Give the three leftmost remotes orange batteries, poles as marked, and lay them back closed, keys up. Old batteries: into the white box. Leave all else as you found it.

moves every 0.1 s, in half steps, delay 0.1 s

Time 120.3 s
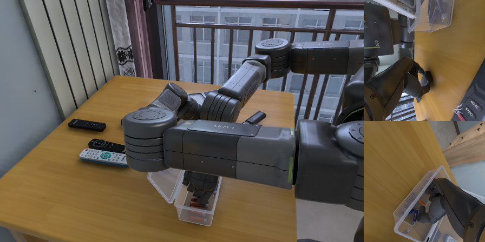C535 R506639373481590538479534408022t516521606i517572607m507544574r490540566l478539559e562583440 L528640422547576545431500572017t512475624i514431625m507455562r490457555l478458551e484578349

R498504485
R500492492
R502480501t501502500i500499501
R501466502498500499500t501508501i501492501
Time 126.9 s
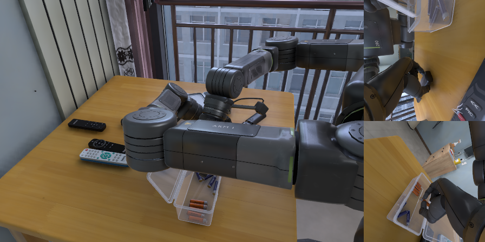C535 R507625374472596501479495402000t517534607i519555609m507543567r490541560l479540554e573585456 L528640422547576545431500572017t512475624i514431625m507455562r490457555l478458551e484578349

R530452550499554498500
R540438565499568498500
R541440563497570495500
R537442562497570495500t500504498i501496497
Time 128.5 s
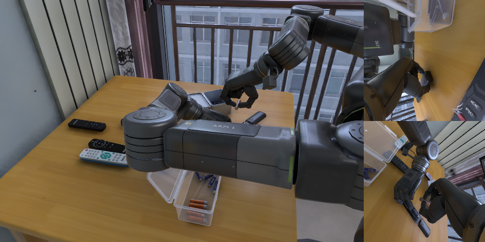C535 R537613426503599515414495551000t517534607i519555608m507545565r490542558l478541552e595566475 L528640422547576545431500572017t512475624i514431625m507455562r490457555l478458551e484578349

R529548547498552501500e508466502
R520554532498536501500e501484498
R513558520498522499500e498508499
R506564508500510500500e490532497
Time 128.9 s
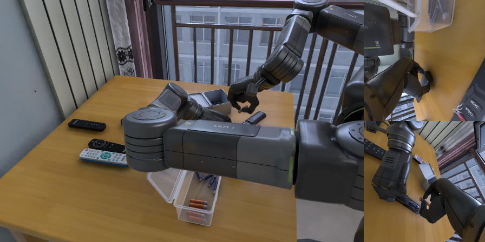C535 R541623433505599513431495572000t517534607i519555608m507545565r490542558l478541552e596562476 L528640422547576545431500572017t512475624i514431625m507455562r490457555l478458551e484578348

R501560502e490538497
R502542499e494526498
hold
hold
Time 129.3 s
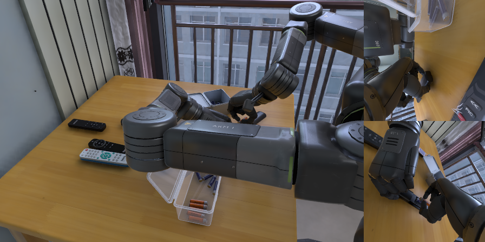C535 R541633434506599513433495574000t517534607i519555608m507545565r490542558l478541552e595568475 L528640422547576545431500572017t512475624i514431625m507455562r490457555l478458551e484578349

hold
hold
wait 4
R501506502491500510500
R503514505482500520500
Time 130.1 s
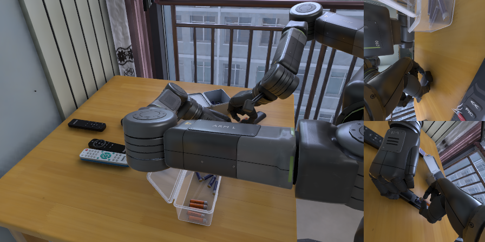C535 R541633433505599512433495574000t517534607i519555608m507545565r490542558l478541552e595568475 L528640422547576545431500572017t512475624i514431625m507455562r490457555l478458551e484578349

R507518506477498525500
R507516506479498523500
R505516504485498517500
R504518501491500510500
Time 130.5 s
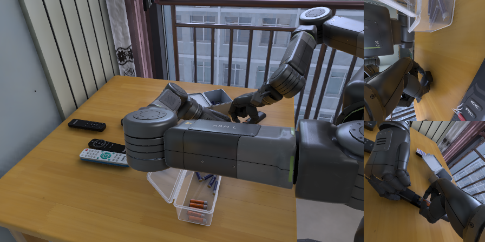C535 R542637434490599498433495574000t517534607i519555608m507545565r490542558l478541552e606574480 L528640422547576545431500572017t512475624i514431625m507455562r490457555l478458551e484578349

R502518501495500505500
R502516501
R500510500t501502499i500499500
R500508500500500500500
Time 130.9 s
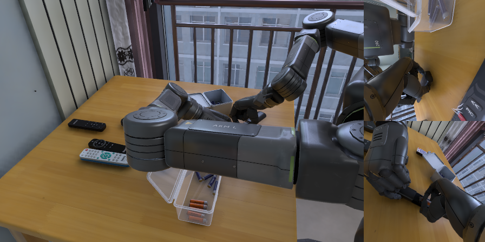C535 R542639434486599494433495574000t517538605i520551605m507545565r490542558l478541552e610577482 L528640422547576545431500572017t512475624i514431625m507455562r490457555l478458551e484578349

Rt501502500i500499501
hold
hold
R500498500500500500500
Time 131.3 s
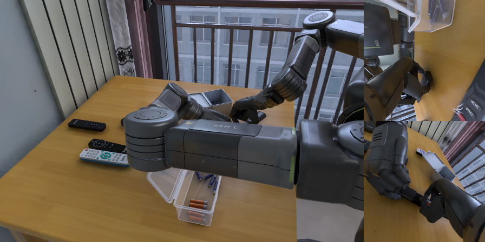C535 R542639434486599494433495574000t517537605i520551605m507545565r490542558l478541552e610577482 L528640422547576545431500572017t512475624i514431625m507455562r490457555l478458551e484578349

hold
hold
Rt500503500i500498500m500500499
R502498501500500500500
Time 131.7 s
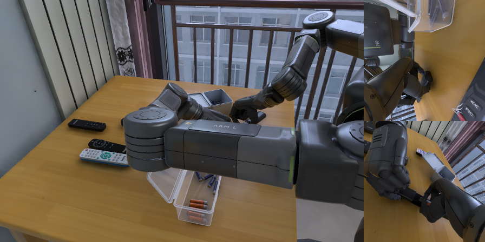C535 R541639434486599494433495574000t517538605i520551606m507545565r490542558l478541552e610577482 L528640422547576545431500572017t512475624i514431625m507455562r490457555l478458551e484578349

hold
R500500500t501504499
hold
Ri501498499
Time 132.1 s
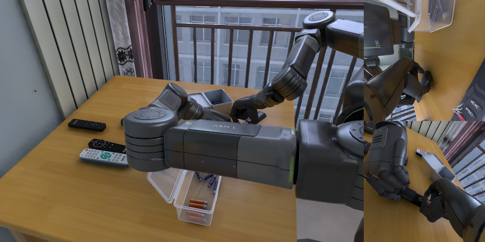C535 R541639434485599494433495574000t517539605i519550607m507545564r490542558l478541552e610577482 L528640422547576545431500572017t512475624i514431625m507455562r490457555l478458551e484578349

Rt500502499i500499499m500500501l500500501
Rt500499500i499504500m500499505r500499503l501498502
Rt500494501i498510501m500500506r500499504l500499503
Rt500493502i498510501m499499508r500499507l500498505
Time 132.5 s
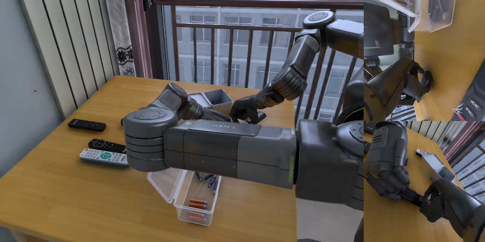C535 R541639434485599494433495574000t517539605i519553607m507544567r490541559l479540554e610577482 L528640422547576545431500572017t512475624i514431625m507455562r490457555l478458551e484578349

Rt500493502i499508501r500499505
Rt500497500r500499503l501499504
Ri500501500m500500502r500500502l501500502
Rr500500501
R502494499
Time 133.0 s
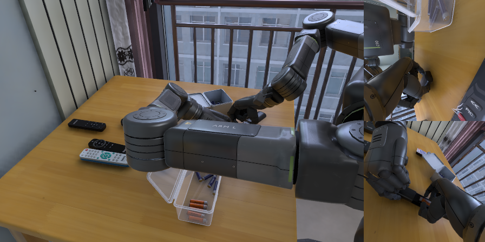C535 R541639434486599494433495574006t517532606i518562608m506543574r490540565l479539559e610577482 L528640422547576545431500572017t512475624i514431625m507455562r490457555l478458551e484578349

R502486499501500498500
R502478501501496498500t500494501i499506500
R499474502501488498500t499489500i498511500
R501478502499478496500t498485502i498515500
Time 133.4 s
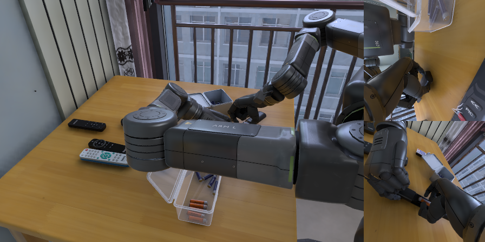C535 R542637434487599494432495573008t517530606i518563608m506543575r490540566l479539559e610576482 L528640422547576545431500572017t512475624i514431625m507455562r490457555l478458551e484578349

R501486502498468493500t497483509i498517509
R501492502498464493500t498488509i499513510
R501494502498462493500e535476508
R504494501500462494500t500497503
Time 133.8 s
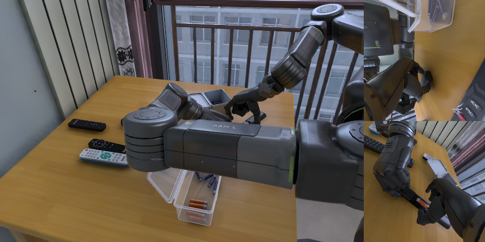C535 R542634434492599491419499558037t515511614i515584616m506543575r490540566l479539559e617572484 L528640422547576545431500572017t512475624i514431625m507455562r490457555l478458551e484578349

R502496501500462492500
R502496501500462492500
R501496502500462492500
R504494501502462494500
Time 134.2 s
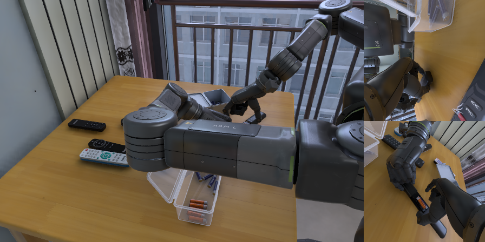C535 R542633435501600490405504531041t515509617i515586618m506543575r490540566l479539559e623567485 L528640422547576545431500572017t512475624i514431625m507455562r490457555l478458551e484578349

R502496501502462494500e510476501
R502496501502462492500
R500496500502462492500
R501494498504462495500
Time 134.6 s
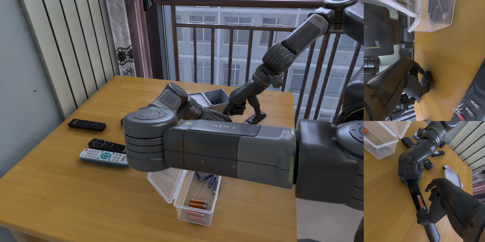C535 R543633435508599492401508508041t515509617i515586618m506543575r490540566l479539559e624563485 L528640422547576545431500572017t512475624i514431625m507455562r490457555l478458551e484578349

R502494499504460495500
R504494499504460493500
R502496501504462493500
R502496501505462495500
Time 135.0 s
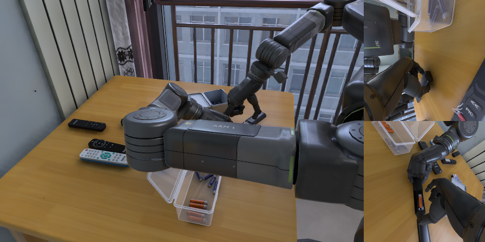C535 R543632435514599499403514478041t515509617i515586618m506543575r490540566l479539559e622560484 L528640422547576545431500572017t512475624i514431625m507455562r490457555l478458551e484578349

R502496499505462495500
R502494499505460495500e485492496
R502496499505460495500
R504496499507460496500
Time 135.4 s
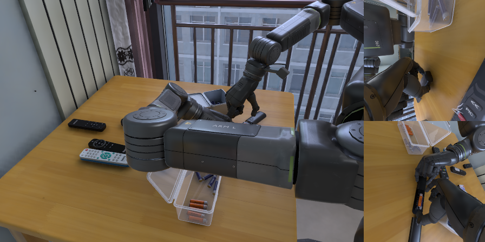C535 R544631435517598506412518456041t515509617i515586618m506543575r490540566l479539559e621559484 L528640422547576545431500572017t512475624i514431625m507455562r490457555l478458551e484578349

R505496497507462496500
R504496499505470497500
hold
hold
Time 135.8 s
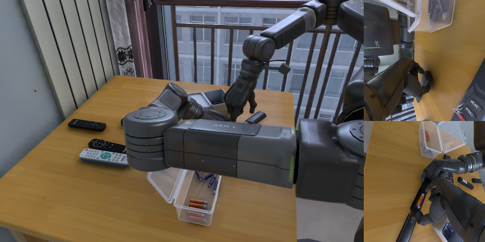C535 R544630436517597515426522436041t515509617i515586618m506543575r490540566l479539559e618559483 L528640422547576545431500572017t512475624i514431625m507455562r490457555l478458551e484578349

R500498500
hold
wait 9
R498500499501518504500t501505493i500494492
R498502499500538508500t502511489i501488490
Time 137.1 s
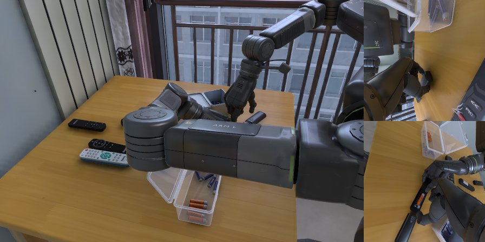C535 R544630436517597515427522436040t515509617i515585618m506543575r490540566l479539559e617559483 L528640422547576545431500572017t512475624i514431625m507455562r490457555l478458551e484578349

R499502498499548510500t502511491i501489492e516488502
R500502500499548510500t501509495i501490496
R500502500501548511500t501508498i501491499
R498502499501550511500t501509500i502489500
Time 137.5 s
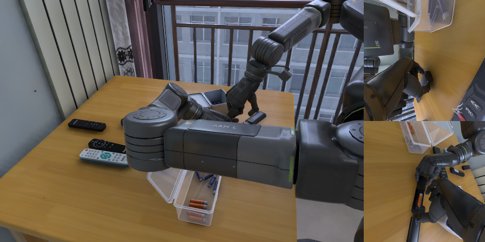C535 R543631435514599509407516467018t517523606i517569608m506543575r490540566l479539559e621558483 L528640422547576545431500572017t512475624i514431625m507455562r490457555l478458551e484578349

R499502498504550509500t501507500i501495500
R499502498504550509500t500505500i500495500
R499502498506548510500t500498500i500499500m500500499
R499502498506550510500t500497499i501495499m500500498r500500498l500500499e472510496
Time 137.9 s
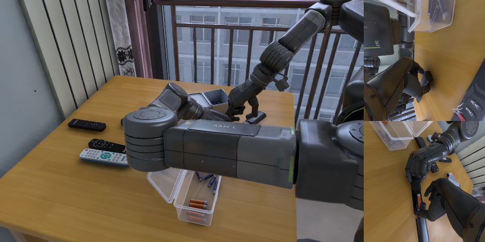C535 R543632435510599507401510497008t517530607i518563608m506543575r490540566l479539559e620559483 L528640422547576545431500572017t512475624i514431625m507455562r490457555l478458551e484578349

R498502499506550508500t500500499i500499500m500501500r500500501l500500501
R499504498506550508500t500504500r500500501l500500501
R499502498507550506500m500500501r500500501
R499502498509550507500t501500500i500499499l500500499
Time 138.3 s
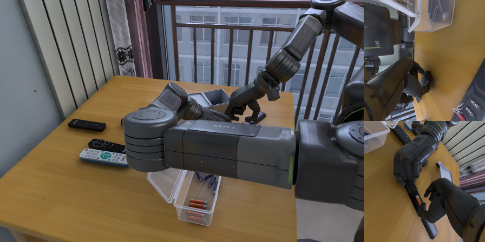C535 R542633435507599509407503535007t517531606i518562608m506544574r490540566l479539560e611563482 L528640422547576545431500572017t512475624i514431625m507455562r490457555l478458551e484578349

R497502497509550505500t500502499i500496498m500500498r500500497l500500498e435508478
R497502497509548505500t500500499i500499500m500501500r500500499l501500500
R499502498510548503500t500503499i500498499m500500499r500500499l501500499
R499504498510546503500t500501501i500502501m500500501r500500501l500500501
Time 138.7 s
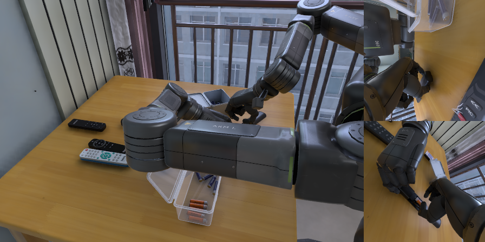C535 R542634435507599512424497565005t518532605i518560607m506544573r490540565l479539559e598565477 L528640422547576545431500572017t512475624i514431625m507455562r490457555l478458551e484578349

R499502498508530502500m500500501r500500501
R500500500504512501500l500500501
R502498501500502500500
hold
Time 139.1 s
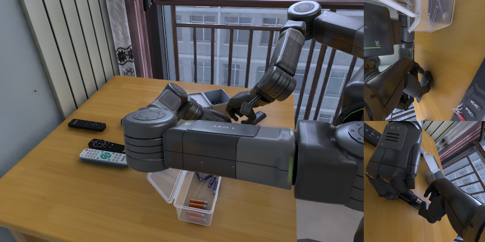C535 R541634435508599514434495575005t518533607i518561608m506544574r490540566l479539560e593567474 L528640422547576545431500572017t512475624i514431625m507455562r490457555l478458551e484578349

hold
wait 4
R502512501
R502524499500498500500e497510497
R502528499e497512497
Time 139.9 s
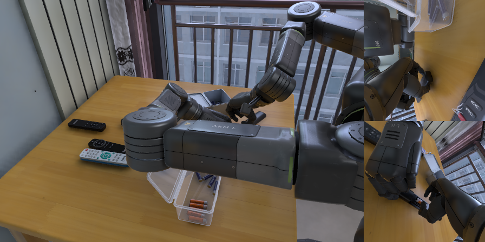C535 R541636435509599514434495575005t518533607i518561608m506544574r490540566l479539560e593568474 L528640422547576545431500572017t512475624i514431625m507455562r490457555l478458551e484578349

R502522499e497510497
R502514501
hold
hold
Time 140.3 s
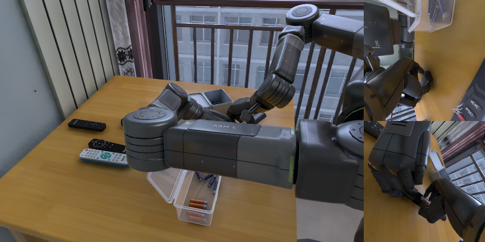C535 R541640434508599514433495574005t518533607i518561608m506544574r490540566l479539560e592570474 L528640422547576545431500572017t512475624i514431625m507455562r490457555l478458551e484578349

Rt500503500i500497500
Rt500505500i500495500
Ri500495500
Ri501495500
Rt500498499i500499499
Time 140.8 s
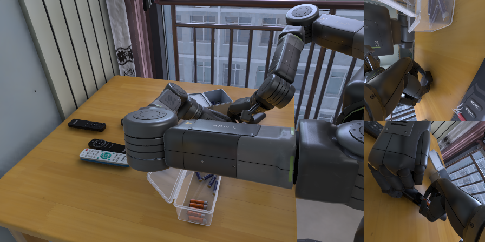C535 R542640434508599514433495574000t518536607i518557609m506544574r490540566l479539560e593570474 L528640422547576545431500572017t512475624i514431625m507455562r490457555l478458551e484578349

Rt500501498i500497498m500500498r500500498l500500498
Rt500502497m500500497r500500497l501500497
Rt501504498i501496499m500500497
Rm500500497r500500497l501501497
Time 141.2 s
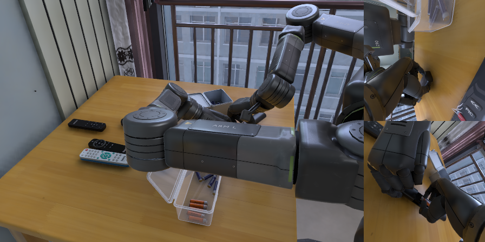C535 R541640434508599514433495574000t518535606i519556608m506544571r490540563l479539557e593570474 L528640422547576545431500572017t512475624i514431625m507455562r490457555l478458551e484578349

Rm500500497r500500497
Rt500504498m500500497l500500498
Rm500500497r500500497l500500498
R502494501
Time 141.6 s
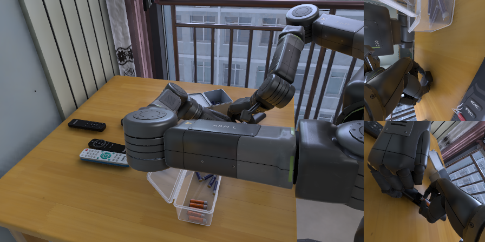C535 R542640434508599514433495574000t518535606i519556608m506544568r490540561l479539555e593570474 L528640422547576545431500572017t512475624i514431625m507455562r490457555l478458551e484578349

R502488501m500500497r500501498l500501498
R502484501
R501484498
R501478498m500501499r499501499l500501499
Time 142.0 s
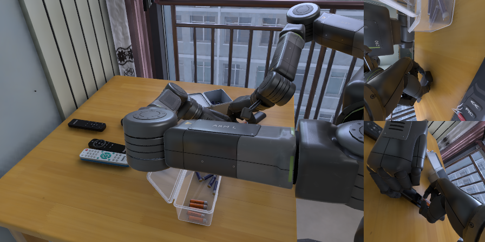C535 R542638435508599514433495574000t518535606i519556608m506544565r490541558l479540553e593569474 L528640422547576545431500572017t512475624i514431625m507455562r490457555l478458551e484578349

R500470500
R502472501
R502484501
hold
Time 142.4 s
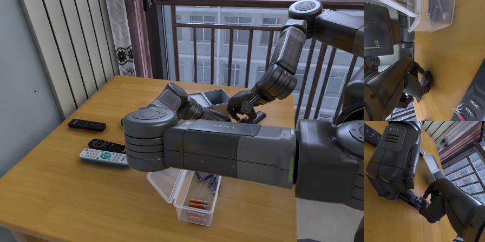C535 R542633434508599514433495574000t518535606i519556608m506545564r490542557l478541552e594566474 L528640422547576545431500572017t512475624i514431625m507455562r490457555l478458551e484578349

hold
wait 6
R501506498491498510500
R501514496482498522500
R501518498476496527500e557526528
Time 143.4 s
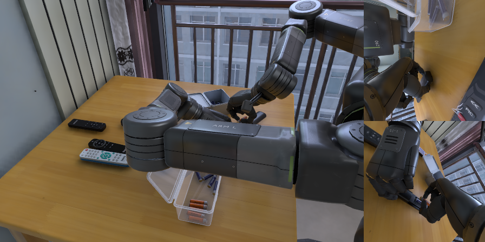C535 R541633434506599512433495574000t518535606i519556608m506545564r490542557l478541552e595567475 L528640422547576545431500572017t511475624i514431625m507455562r490457555l478458551e484578349

R501518498477496525500e557524526
R501516498482496520500e545524518
R501518496488498513500e530524512 Lt509461483
R501518498494500507500t501504499i500496497r500501500e515518506
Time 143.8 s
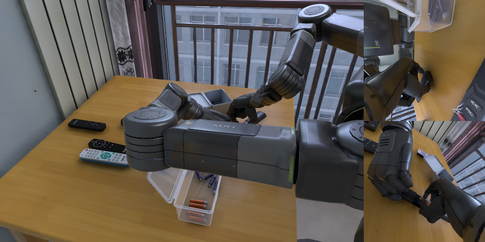C535 R541637433490599497432495573000t517535606i519556608m506545564r490542557l478541552e605572480 L528640422547576545431500572017t512475624i514431625m507455562r490457555l478458551e484578349

R500516500497500503500e506512502
hold
R500504500
hold
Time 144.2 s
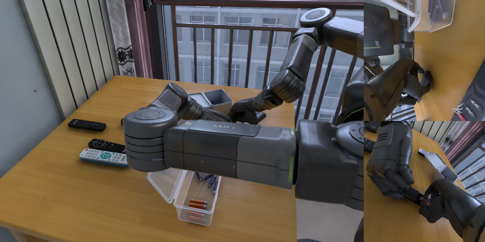C535 R540640433486599494432495573001t518535607i519556607m506545564r490542557l478541552e607575481 L528640422547576545431500572017t512475624i514431625m507455562r490457555l478458551e484578349

hold
hold
Rt500502499i500498499
Rt500500501i500499500
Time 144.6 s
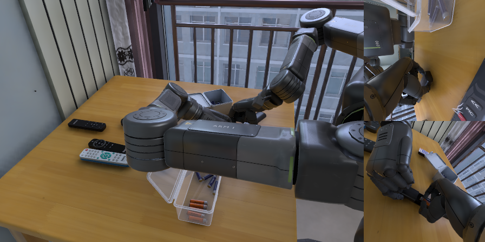C535 R540640433486599494432495573000t518535607i519556607m506545564r490542557l478541552e607575481 L528640422547576545431500572017t512475624i514431625m507455562r490457555l478458551e484578349

Rt500499500i500501500
Rt500498500i500502500
Rt500497500i500503500
Rt500496501i499503500
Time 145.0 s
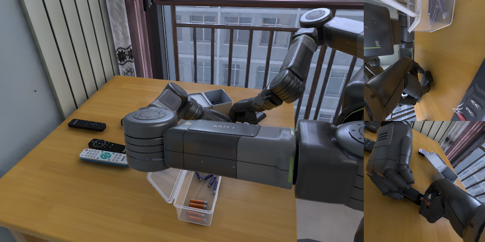C535 R540640433486599494432495573001t518534606i519557607m506545564r490542557l478541552e607575481 L528640422547576545431500572017t512475624i514431625m507455562r490457555l478458551e484578349

Rt500496501
Rt500496501i500501500
R502492499
R502478499
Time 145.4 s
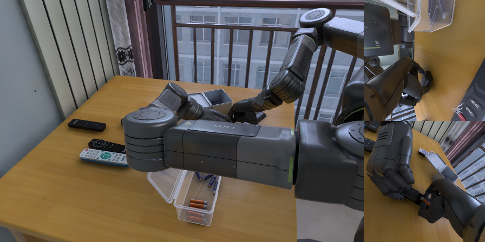C535 R540640433487599494432495573006t518531606i518559607m506545564r490542557l478541552e607575481 L528640422547576545431500572017t512475624i514431625m507455562r490457555l478458551e484578349

R500468500500496500500t500493500i499507500m500499503r500500502l500499502
R499468502501488498500t499490501i498513500m500499506r500500504l501498503
R501476502499478496500t498487501i498517500m500500506r500498506l501498505
R503484503497468495500t496485509i497518508m500500506
